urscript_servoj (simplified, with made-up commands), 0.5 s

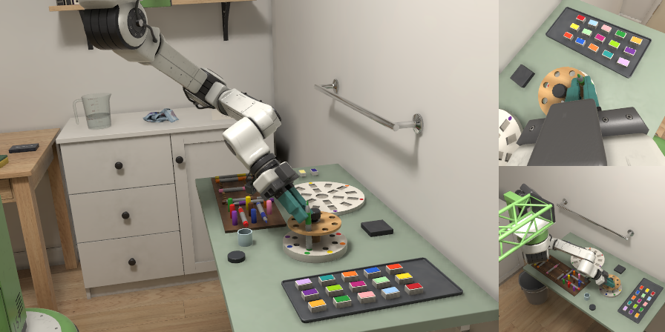R joints -54 60 116 123 -22 -49 -42, 694 -210 864, 49 -53 -69, -73 -68 0, 11. Torso joints 488. Base. Camera 402 -1222 1334, 16 93 -32, 98 -19 -5
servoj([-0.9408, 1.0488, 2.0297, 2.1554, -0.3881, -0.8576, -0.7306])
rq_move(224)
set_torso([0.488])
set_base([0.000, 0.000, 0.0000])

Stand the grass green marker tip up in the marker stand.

servoj([-0.9405, 1.0523, 2.0257, 2.1597, -0.3932, -0.8608, -0.7304])
rq_move(183)
